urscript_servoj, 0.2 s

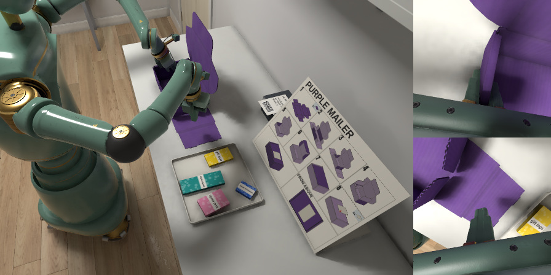R joints 105 46 -91 95 122 -101 29, 567 -233 83, 8 6 -99, 78 -62 3, 0. L joints 120 20 -125 102 86 -66 112, 592 99 26, 47 2 -88, 4 -100 0, 9. Torso joints 225. Base. Camera 393 -888 828, 20 59 -79, 95 -32 0
servoj([1.8370, 0.7979, -1.5961, 1.6561, 2.1239, -1.7708, 0.5049]) # right
rq_move(255) # right
servoj([2.0929, 0.3516, -2.1838, 1.7731, 1.5030, -1.1504, 1.9531]) # left
rq_move(234) # left
set_torso([0.225])
set_base([0.000, 0.000, 0.0000])

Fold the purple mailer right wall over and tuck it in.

servoj([1.8227, 0.8317, -1.6083, 1.6483, 2.0806, -1.7241, 0.6098]) # right
servoj([2.0837, 0.3459, -2.1911, 1.7770, 1.4632, -1.1508, 1.9926]) # left
rq_move(255) # left
